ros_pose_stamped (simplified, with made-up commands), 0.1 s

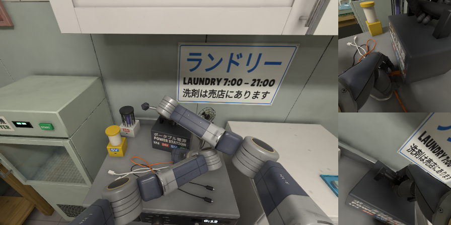R 698 -65 994, 15 -3 -99, 93 -32 15, 0, tips 17 52 120, 26 54 125, 5 44 122, -13 48 121, -28 59 109. L 590 -105 871, 51 -16 -85, -30 -95 0, 2, tips 17 -34 107, 19 -56 109, 7 -46 63, -10 -43 55, -22 -42 51. Base. Camera 122 -8 1462, 82 -6 -57, -8 -100 0
right_pose: {position: {x: 0.6982, y: -0.0652, z: 0.9945}, orientation: {x: 0.811, y: 0.580, z: 0.053, w: 0.056}}
right_gripper: {position: 0.0000}
right_thumb: {thumb_x: 0.0167, thumb_y: 0.0517, thumb_z: 0.1197}
right_index: {index_x: 0.0257, index_y: 0.0544, index_z: 0.1250}
right_middle: {middle_x: 0.0049, middle_y: 0.0437, middle_z: 0.1220}
right_ring: {ring_x: -0.0126, ring_y: 0.0477, ring_z: 0.1210}
right_little: {little_x: -0.0279, little_y: 0.0588, little_z: 0.1091}
left_pose: {position: {x: 0.5905, y: -0.1050, z: 0.8705}, orientation: {x: 0.949, y: -0.147, z: 0.274, w: 0.044}}
left_gripper: {position: 0.0023}
left_thumb: {thumb_x: 0.0168, thumb_y: -0.0337, thumb_z: 0.1066}
left_index: {index_x: 0.0186, index_y: -0.0564, index_z: 0.1086}
left_middle: {middle_x: 0.0065, middle_y: -0.0457, middle_z: 0.0628}
left_ring: {ring_x: -0.0098, ring_y: -0.0431, ring_z: 0.0555}
left_little: {little_x: -0.0221, little_y: -0.0419, little_z: 0.0507}
base: {forward: 0.0000, left: 0.0000, turn_left: 0.000}

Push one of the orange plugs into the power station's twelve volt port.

right_pose: {position: {x: 0.6908, y: -0.0636, z: 0.9796}, orientation: {x: 0.813, y: 0.579, z: 0.036, w: 0.052}}
right_thumb: {thumb_x: 0.0193, thumb_y: 0.0710, thumb_z: 0.1087}
right_index: {index_x: 0.0203, index_y: 0.0384, index_z: 0.1185}
right_middle: {middle_x: 0.0049, middle_y: 0.0415, middle_z: 0.1210}
right_ring: {ring_x: -0.0118, ring_y: 0.0438, ring_z: 0.1193}
right_little: {little_x: -0.0268, little_y: 0.0561, little_z: 0.1083}
left_pose: {position: {x: 0.5962, y: -0.1072, z: 0.8707}, orientation: {x: 0.951, y: -0.131, z: 0.278, w: 0.039}}
left_gripper: {position: 0.0000}
left_thumb: {thumb_x: 0.0214, thumb_y: -0.0527, thumb_z: 0.0957}
left_index: {index_x: 0.0221, index_y: -0.0398, index_z: 0.0961}
left_ring: {ring_x: -0.0099, ring_y: -0.0433, ring_z: 0.0554}
left_little: {little_x: -0.0216, little_y: -0.0415, little_z: 0.0509}
base: {forward: -0.0001, left: 0.0000, turn_left: 0.000}
